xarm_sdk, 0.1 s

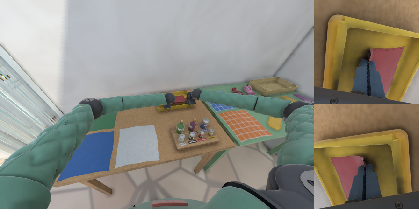R 836 -463 28, 57 0 -82, -82 1 -57, 2. L 837 -240 26, 57 0 -82, 82 0 57, 2. Base. Head -12 42. Camera 146 -25 694, 72 -15 -68, -21 -98 0
right.set_servo_cartesian([836.3, -463.1, 27.7, -145.3, 0.2, -90.3])
right.set_gripper_position(15)
left.set_servo_cartesian([837.3, -239.5, 26.5, 145.0, 0.0, 89.7])
left.set_gripper_position(16)
base.move(0.0, 0.0, 0.0)
head.move(-12.0, 42.0)

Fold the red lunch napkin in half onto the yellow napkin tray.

right.set_servo_cartesian([836.3, -463.1, 27.7, -144.9, 0.2, -90.3])
right.set_gripper_position(124)
left.set_servo_cartesian([837.3, -239.4, 26.6, 145.0, -0.1, 89.7])
left.set_gripper_position(124)
base.move(0.0, -0.1, 0.0)
